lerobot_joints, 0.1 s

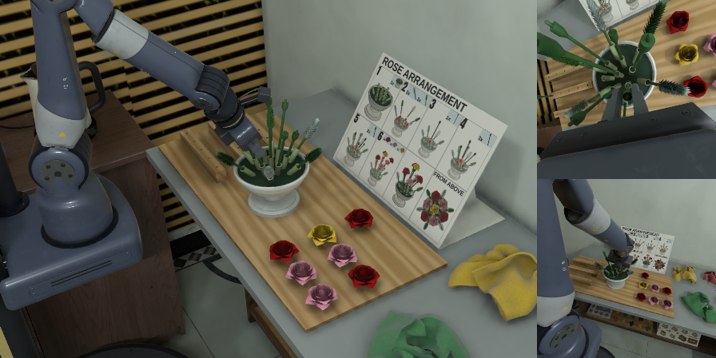R joints 21 16 115 37 30 -49, 453 -76 1018, 47 14 -87, 3 -99 -15, 20. Torso joints 543. Base. Camera -77 -1223 1841, 35 73 -58, 88 -47 -6
{"j1.pos": 20.7, "j2.pos": 16.5, "j3.pos": 114.5, "j4.pos": 36.7, "j5.pos": 30.3, "j6.pos": -49.2, "grip.pos": 19, "t1.pos": 543.4, "forward.pos": 0.0, "left.pos": 0.0, "turn_left.pos": 0.0}

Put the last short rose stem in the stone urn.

{"j1.pos": 21.1, "j2.pos": 15.2, "j3.pos": 114.5, "j4.pos": 35.6, "j5.pos": 31.5, "j6.pos": -48.3, "grip.pos": 19, "t1.pos": 543.5, "forward.pos": 0.1, "left.pos": 0.0, "turn_left.pos": 0.0}
